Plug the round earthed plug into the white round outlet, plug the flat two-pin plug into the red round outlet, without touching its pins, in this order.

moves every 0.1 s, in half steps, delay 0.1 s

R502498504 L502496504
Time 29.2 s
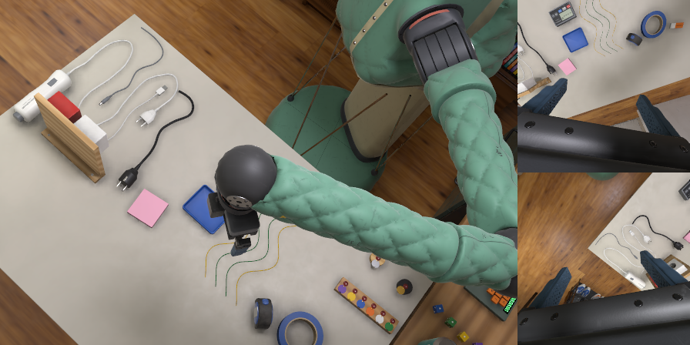C566 R497737486500600500524500403110e515702609 L527735320500600500524500403110e649709301

L496504511498498501500
L490518521497494504493
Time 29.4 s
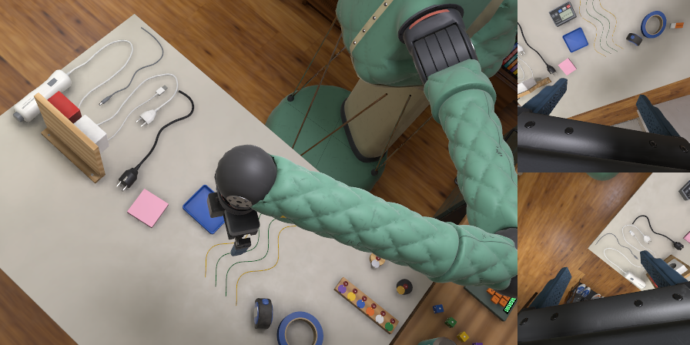C566 R497737486500600500524500403110e515702609 L526736320500600500525500403110e649709301

L480536535496490506500
L468554548494486510494
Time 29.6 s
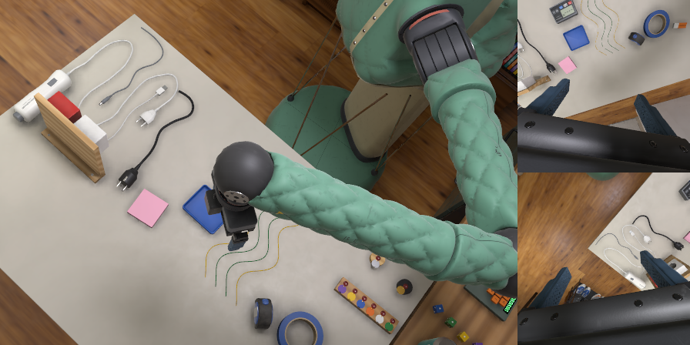C566 R497737486500600500524500403110e515702609 L524740323498600498528499404103e648709301

L462564557492484511500
L459568561492482511494e453508501
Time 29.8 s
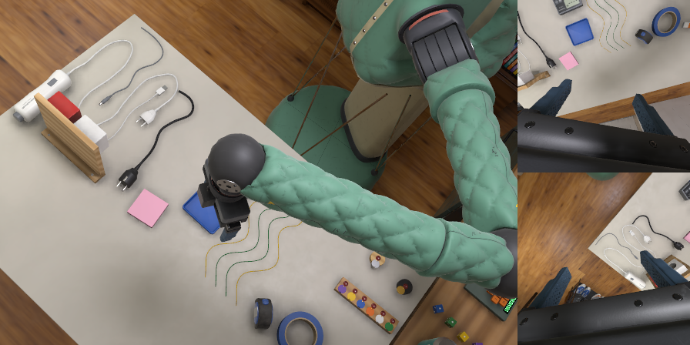C566 R497737486500600500524500403110e515702609 L520747329494600495534497406097e645709301

L460568563492482511500
L460568563493482513495
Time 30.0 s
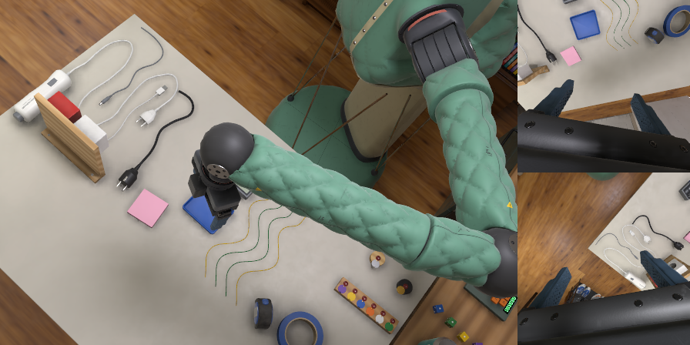C566 R496737486500600500524500403110e515701609 L515755335491599491541496409091e641710301

L458570564493482513500
L459568561493482513494
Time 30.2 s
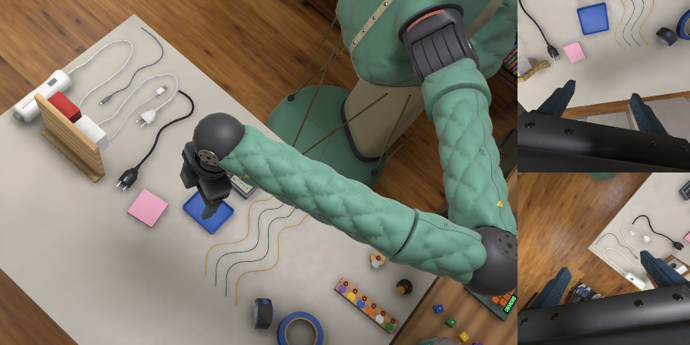C566 R497737486500600500524500403110e515701609 L511763342488598488547495412086e635710302

L457568562493482513500e429486518
L459566561493482513495e424482523
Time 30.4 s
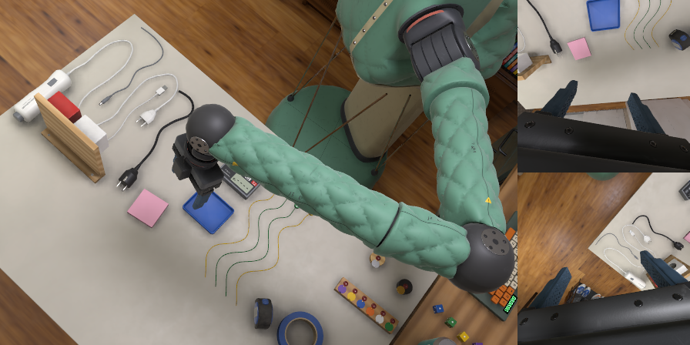C566 R497737486500600500524500403110e515701609 L506771348484597484553495416080e629709303

L460568563493480513500e417486526
L460570563492482511494e412490529
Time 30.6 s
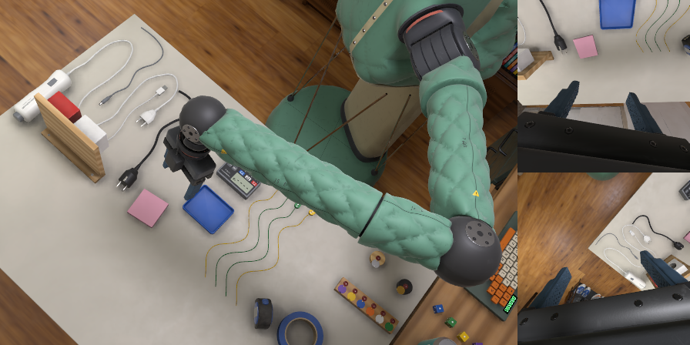C566 R497737486500600500524500403110e515701609 L501779355482596480560495420075e622707306

L461568560492482511500e408494531
L459568561491482513495e404498535
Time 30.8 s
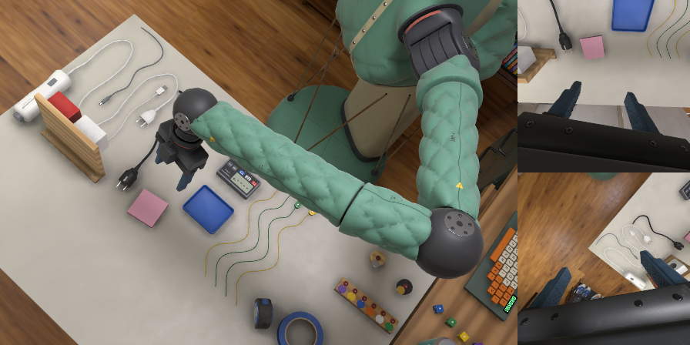C566 R496737486500600500524500403110e515701609 L497786361480595476565495425069e613706309

L459568561491482513500e399502540
L461568560493482513495e399506544
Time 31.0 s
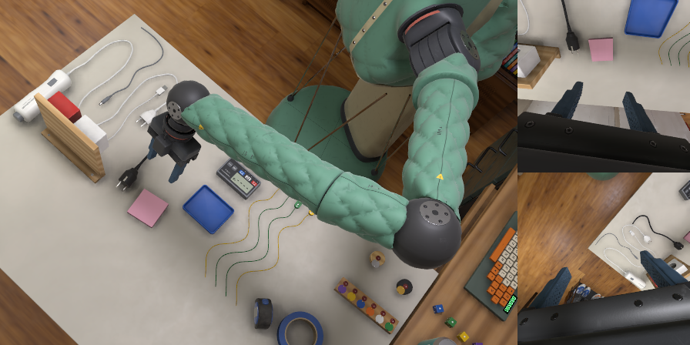C566 R496737486500600501524500403110e515701609 L492794367477593471571495429064e603706313

L462570557492482511500e396512548
L463572555492484511495e396522551
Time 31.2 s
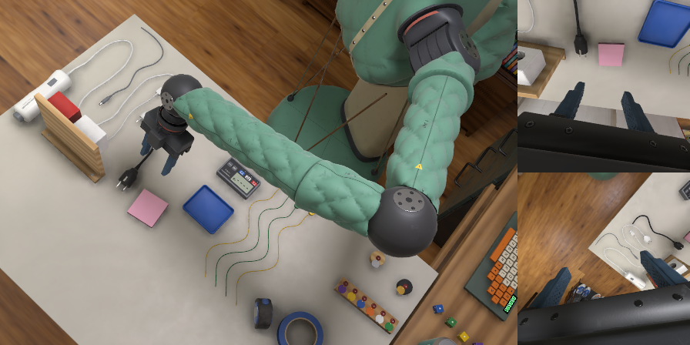C566 R497737486500600500524500403110e515701609 L488802373476591467576496435059e593706317

L461574551494484510500e400528551
L462580544494486510500e403538551
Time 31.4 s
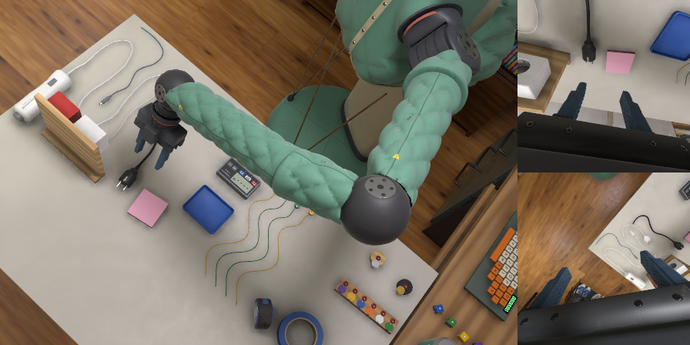C566 R496737486500600500524500403110e515701609 L483811379475589463580497440054e583708323

L467582532496488509500e421570533
L470582520497490508500e438596515
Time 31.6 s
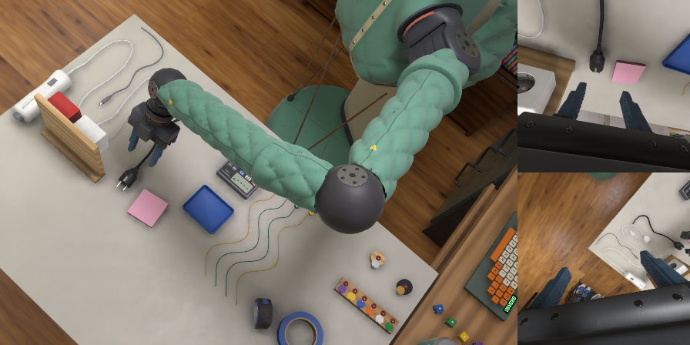C566 R496737486500600500524500403110e515701609 L479820383474588459583499444054e575714326

L479572506498494505500e459602503
R504496498 L487552496499498503497e477580498
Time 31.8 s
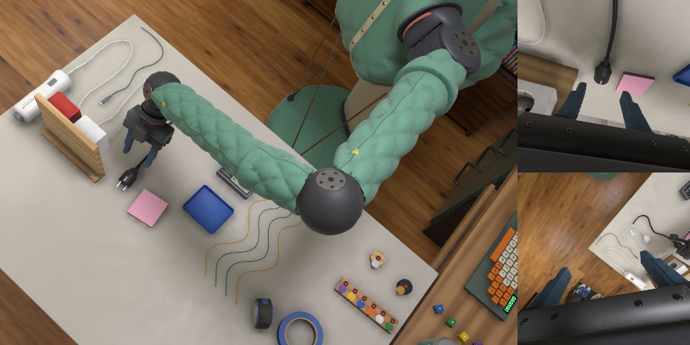C566 R496737486500600500524500403110e515701609 L476828384474587458584500446054e571724326

L495530494499500503497
L501508497498500501497
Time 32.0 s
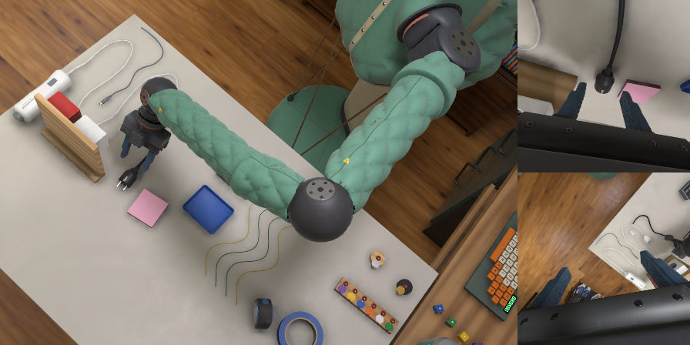C566 R496737486500600500524500403110e515701609 L475833383473587458584500446051e571729326

L503498501500500500500
hold
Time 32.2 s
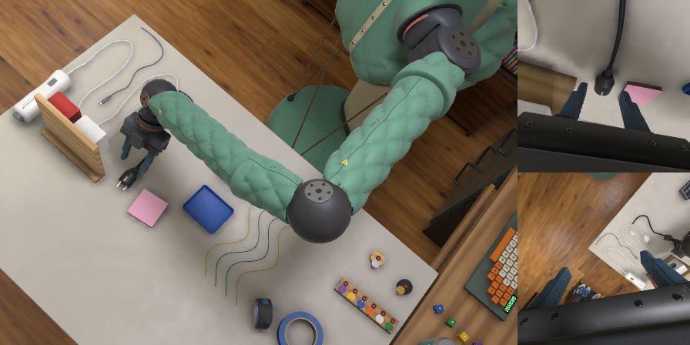C566 R497737486500600500524500403110e515701609 L475833383473587458584500446051e570729326

hold
hold
hold
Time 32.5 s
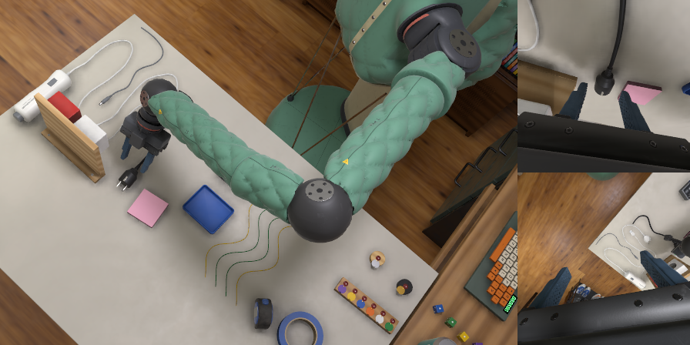C566 R496737486500600500524500403110e515701609 L475833383473587458584500446051e571729326

hold
L503494501
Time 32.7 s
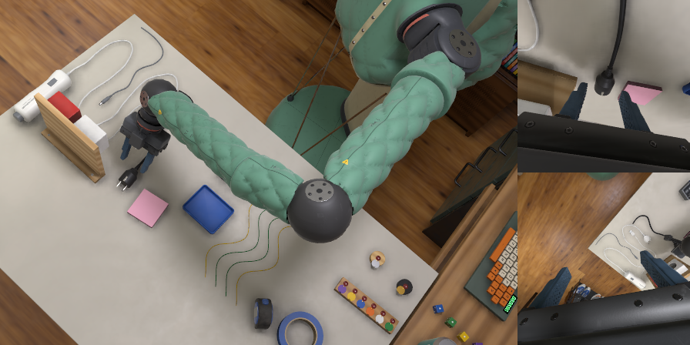C566 R496737486500600500524500403110e515701609 L475833383473587458584500446051e571729326

L504494500
hold
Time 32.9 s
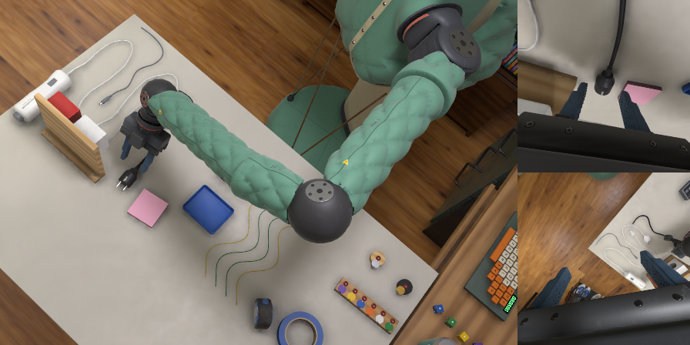C566 R496737486500600500524500403110e515701609 L475832383473587458584500446051e571729325

L503496501
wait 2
L502506499
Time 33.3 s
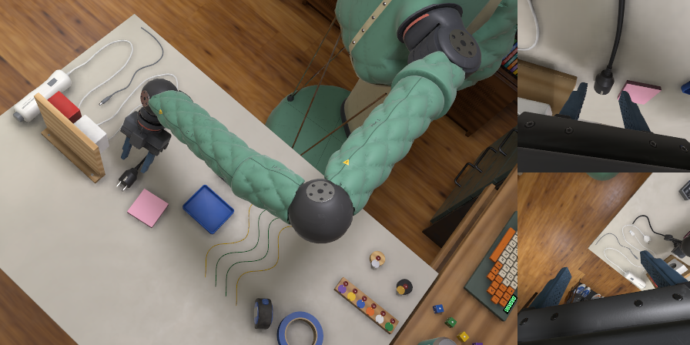C566 R496737486500600500524500403110e515701609 L475832383473587458584500446051e571729325

L500520496
L498532492
